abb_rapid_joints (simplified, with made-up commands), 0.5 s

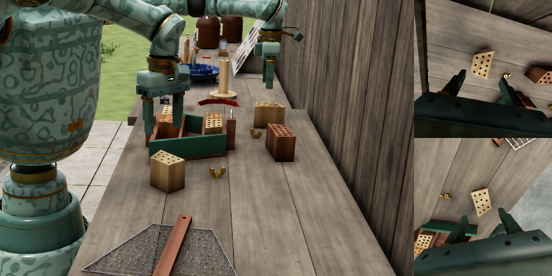R joints 124 24 -119 103 131 -80 113, 477 -104 144, 1 0 -100, -35 -94 0, 68. L joints 99 63 -88 85 125 -110 83, 528 427 141, 1 -1 -100, 43 -90 1, 74. Torso joints 286. Base. Camera 1045 -1102 518, -40 86 -33, 90 43 4
T_ROB_R: MoveAbsJ [123.9,24.2,-119.5,103.2,131.1,-80.1,112.7], v10, fine, tool0;
T_ROB_R: g_MoveTo 67.6;
T_ROB_L: MoveAbsJ [98.8,63.2,-88.0,84.8,125.2,-110.1,83.0], v10, fine, tool0;
T_ROB_L: g_MoveTo 73.7;
Set_torso [285.6];
Set_base [0.0,0.0,0.0];

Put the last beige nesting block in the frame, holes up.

T_ROB_L: MoveAbsJ [90.2,62.3,-87.7,81.6,117.3,-99.7,76.8], v150, fine, tool0;
Set_base [0.0,0.2,0.0];
